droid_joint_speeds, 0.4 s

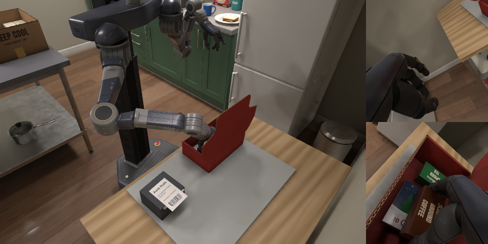R joints 53 70 -93 79 101 -60 -57, 506 -179 852, 0 1 -100, 27 96 0, 94, tips 15 -5 125, 21 106 124, 4 101 126, -12 102 122, -28 99 105. L joints 101 45 -29 139 90 -115 1, 267 324 1058, 14 -3 -99, -98 16 -14, 26, tips 15 -28 125, 21 -88 125, 4 -51 125, -12 -51 122, -28 -101 104. Torso joints 569. Base. Camera 793 -863 1618, -39 65 -65, 86 51 -1

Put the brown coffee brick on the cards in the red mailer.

[0.00, 0.00, 0.00, 0.00, 0.00, 0.00, 0.00, 0.18, 0.000, 0.000, 0.000, 0.000, 0.000, 0.000, 0.000, 0.000, 0.000, 0.000, 0.000, 0.000, 0.000, 0.000, 0.000, 0.00, 0.00, 0.00, 0.00, 0.00, 0.00, 0.00, 0.83, 0.001, -0.012, 0.000, 0.002, 0.018, 0.000, 0.000, 0.000, 0.000, 0.000, 0.000, 0.000, 0.000, 0.018, 0.008, 0.000, 0.000, 0.000, 0.000]
